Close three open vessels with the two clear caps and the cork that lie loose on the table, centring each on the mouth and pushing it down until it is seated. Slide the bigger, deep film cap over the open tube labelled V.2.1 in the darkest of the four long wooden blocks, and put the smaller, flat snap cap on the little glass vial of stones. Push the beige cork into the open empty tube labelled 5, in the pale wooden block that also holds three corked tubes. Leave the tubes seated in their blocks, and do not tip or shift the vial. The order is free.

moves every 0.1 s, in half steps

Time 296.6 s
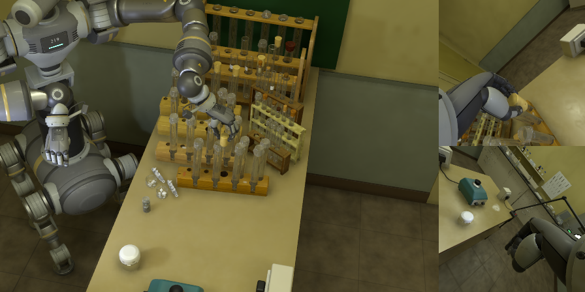C544 R398801538497600491513492401000t518537567i515539604m505536563r491534555l481532551e320753544 L513800568508600497402508520019t514477604i520445605m505446605r492464547l482465543e484742653

R500466500e494468523 L500502500e477480494
R500468500e496470521 L500502500e479482496
R502470500e497474519 L500500500e481484495
R502476498502500502500e499480514 Le483486497
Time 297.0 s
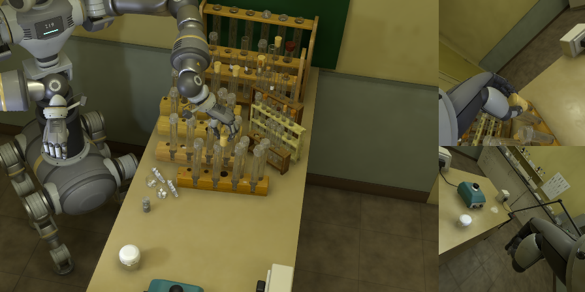C544 R398794538497600491513492401000t518537567i515539604m505536563r491534555l481532551e319746548 L513800568508600497402508520019t514477604i520445605m505446605r492464547l482465543e479738651

R500482498e500486510 L500498500e487488498
R500490498e499494506 L500498500e492492500
Re501502504 Le496496501
R502500500
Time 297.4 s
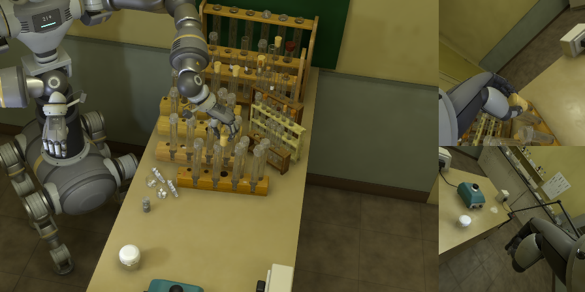C544 R399792538496600492513493401000t518537567i515539604m505536563r491534555l481532551e318745550 L513800568508600497402508520019t514477604i520445605m505446605r492464547l482465543e477736651

R500500500
hold
hold
L500498502
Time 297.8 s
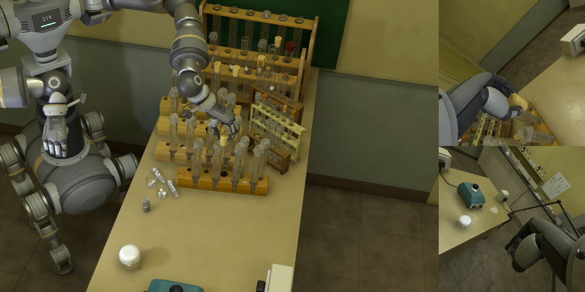C544 R399792538496600492513493401000t518537567i515539604m505536563r491534555l481532551e318745550 L513800568508600497402508520019t514477604i520445605m505446605r492464547l482465543e477736651

L500498512500508500500
R500500500 L500496524500518502500
L503494538502526502500
L505494546502532502500
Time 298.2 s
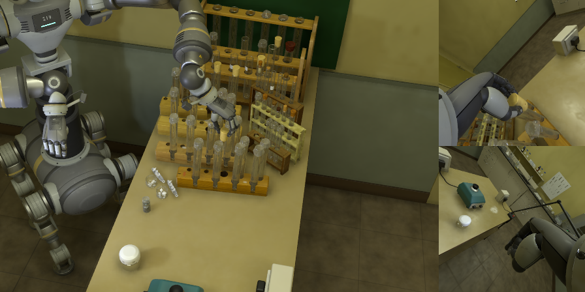C544 R399792538496600492513493401000t518537567i515539604m505536563r491534555l481532551e318745550 L513799574507600497406507535019t514477604i520445605m505446605r492464547l482465543e480735658

L503496550503534504500
L502496553503534504500e518494576
L501496551503536504500t500485496m500508496
L501496551503536504500
